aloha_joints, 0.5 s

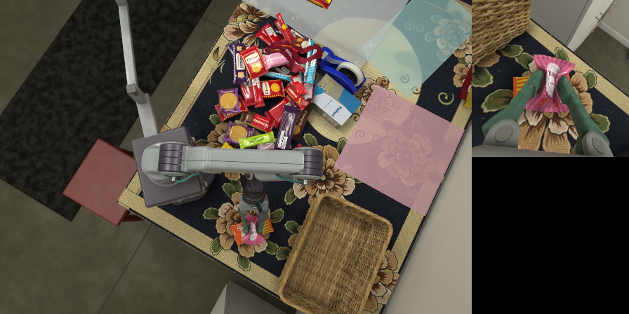R joints 19 72 137 -113 61 33, 187 -250 66, -20 -78 -59, -97 25 0, 27. Camera 159 -140 1007, 4 14 -99, 96 -27 0
[0.336, 1.253, 2.395, -1.975, 1.061, 0.585, 0.27]

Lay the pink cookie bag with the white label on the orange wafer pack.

[0.322, 1.321, 2.333, -1.960, 1.063, 0.590, 0.67]
